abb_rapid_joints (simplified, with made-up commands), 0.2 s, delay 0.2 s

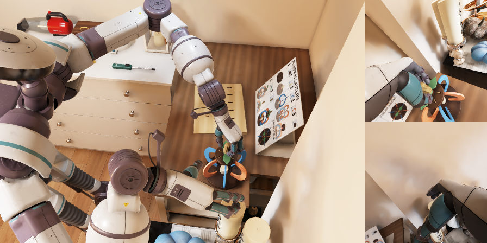R joints 68 48 -12 136 45 -106 104, 635 -257 525, 53 53 -66, 69 -72 -2, 119, tips 21 -14 152, 30 130 154, 6 130 155. L joints 115 44 -105 109 72 -46 32, 704 58 213, -3 1 -100, -76 65 3, 29, tips 21 -33 153, 34 -83 155, 9 -83 154. Torso joints 503. Base. Camera 574 -627 1253, -4 62 -79, 100 3 -3
T_ROB_R: MoveAbsJ [67.7,47.7,-11.5,135.8,44.5,-105.7,103.6], v10, fine, tool0;
T_ROB_R: g_MoveTo 119.0;
T_ROB_R: Set_thumb [21.3,-13.6,151.9];
T_ROB_R: Set_index [29.9,129.6,153.6];
T_ROB_R: Set_middle [5.8,130.3,154.5];
T_ROB_L: MoveAbsJ [114.7,44.0,-105.2,108.6,71.7,-46.1,32.4], v10, fine, tool0;
T_ROB_L: g_MoveTo 29.4;
T_ROB_L: Set_thumb [21.4,-33.0,153.1];
T_ROB_L: Set_index [33.8,-82.6,154.7];
T_ROB_L: Set_middle [9.0,-82.8,154.4];
Set_torso [503.0];
Set_base [0.0,0.0,0.0];

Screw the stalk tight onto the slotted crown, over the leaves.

T_ROB_R: MoveAbsJ [67.7,47.7,-11.4,135.7,44.6,-105.6,103.6], v10, fine, tool0;
T_ROB_R: Set_thumb [21.2,-13.5,151.9];
T_ROB_R: Set_index [30.0,129.5,153.6];
T_ROB_R: Set_middle [5.7,130.2,154.5];
T_ROB_L: MoveAbsJ [104.3,41.1,-92.9,114.2,47.9,-74.6,76.6], v300, fine, tool0;
T_ROB_L: Set_thumb [21.2,-32.5,153.1];
T_ROB_L: Set_index [34.2,-82.8,154.9];
T_ROB_L: Set_middle [9.2,-82.7,154.0];
Set_base [0.0,0.1,0.0];
